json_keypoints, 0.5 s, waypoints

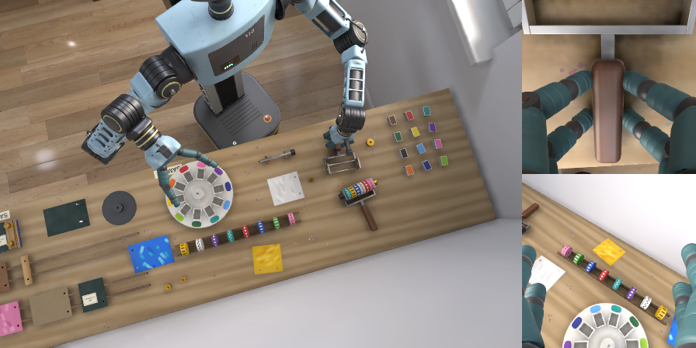R 378 -334 403, 86 9 -50, 19 -97 14, 112, tips 19 -66 131, 19 66 131, -19 66 131, -19 -66 131. L 509 150 18, 9 -5 -99, -46 -89 0, 20, tips 19 17 130, 19 -19 131, -19 -19 131, -19 17 130. Base. Camera 541 -246 1164, -9 8 -99, 61 79 0
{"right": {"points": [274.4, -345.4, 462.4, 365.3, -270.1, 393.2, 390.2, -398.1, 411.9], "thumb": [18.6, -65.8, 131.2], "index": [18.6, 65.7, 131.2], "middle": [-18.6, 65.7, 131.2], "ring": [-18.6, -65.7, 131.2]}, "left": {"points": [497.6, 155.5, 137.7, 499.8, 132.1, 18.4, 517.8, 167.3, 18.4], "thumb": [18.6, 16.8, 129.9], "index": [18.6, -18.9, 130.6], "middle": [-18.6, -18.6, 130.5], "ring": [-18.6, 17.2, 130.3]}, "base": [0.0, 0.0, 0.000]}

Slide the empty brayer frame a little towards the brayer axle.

{"right": {"points": [274.3, -345.5, 462.3, 365.3, -270.3, 393.1, 390.1, -398.2, 412.0]}, "left": {"points": [463.0, 148.6, 147.2, 467.8, 131.9, 27.8, 479.7, 153.5, 27.8], "thumb": [18.6, -2.2, 121.9], "index": [18.6, 12.1, 114.5], "middle": [-18.6, 12.3, 114.5], "ring": [-18.6, -11.3, 115.1]}}
